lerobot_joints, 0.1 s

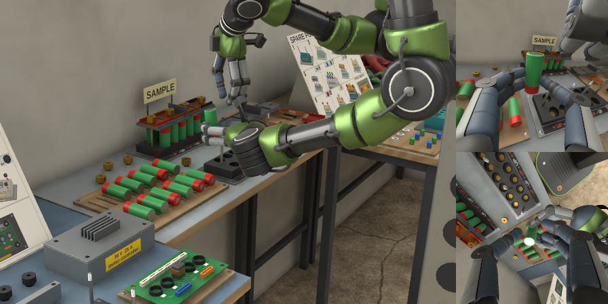R joints -44 0 113 -40 -100 -112, 404 -8 1055, 0 0 -100, -81 58 0, 31, tips 0 -25 145, 12 23 147, -12 23 147. L joints -9 -23 87 99 -61 -18, 421 26 984, 87 -47 -16, -47 -88 5, 20, tips 0 20 144, 12 -17 146, -12 -17 146. Torso joints 816. Base. Camera -150 1258 1463, 37 -85 -37, -91 -41 2
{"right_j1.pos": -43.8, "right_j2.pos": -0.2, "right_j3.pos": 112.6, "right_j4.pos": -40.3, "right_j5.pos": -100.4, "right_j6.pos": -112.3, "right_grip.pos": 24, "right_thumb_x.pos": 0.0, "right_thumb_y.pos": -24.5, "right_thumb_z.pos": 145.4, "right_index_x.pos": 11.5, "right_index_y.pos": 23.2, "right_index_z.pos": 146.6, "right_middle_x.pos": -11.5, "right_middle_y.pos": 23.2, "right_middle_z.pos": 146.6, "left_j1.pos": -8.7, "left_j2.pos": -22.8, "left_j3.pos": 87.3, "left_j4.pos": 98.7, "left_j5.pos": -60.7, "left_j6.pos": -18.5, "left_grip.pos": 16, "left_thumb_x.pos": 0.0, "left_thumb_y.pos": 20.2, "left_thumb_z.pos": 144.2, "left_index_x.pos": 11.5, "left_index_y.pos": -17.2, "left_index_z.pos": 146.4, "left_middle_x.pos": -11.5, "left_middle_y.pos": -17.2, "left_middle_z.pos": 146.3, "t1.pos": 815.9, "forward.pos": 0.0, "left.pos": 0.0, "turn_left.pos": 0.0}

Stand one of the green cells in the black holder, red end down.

{"right_j1.pos": -43.7, "right_j2.pos": -0.5, "right_j3.pos": 111.3, "right_j4.pos": -40.1, "right_j5.pos": -99.1, "right_j6.pos": -111.3, "right_grip.pos": 24, "right_thumb_x.pos": 0.0, "right_thumb_y.pos": -24.8, "right_thumb_z.pos": 145.4, "right_index_x.pos": 11.5, "right_index_y.pos": 23.2, "right_index_z.pos": 146.9, "right_middle_x.pos": -11.5, "right_middle_y.pos": 23.2, "right_middle_z.pos": 146.9, "left_j1.pos": -18.5, "left_j2.pos": -22.6, "left_j3.pos": 81.6, "left_j4.pos": 112.4, "left_j5.pos": -57.0, "left_j6.pos": -37.4, "left_grip.pos": 4, "left_thumb_x.pos": 0.0, "left_thumb_y.pos": 9.9, "left_thumb_z.pos": 140.6, "left_index_x.pos": 11.5, "left_index_y.pos": -7.7, "left_index_z.pos": 143.4, "left_middle_x.pos": -11.5, "left_middle_y.pos": -7.7, "left_middle_z.pos": 143.3, "t1.pos": 815.9, "forward.pos": 0.0, "left.pos": 0.0, "turn_left.pos": 0.0}
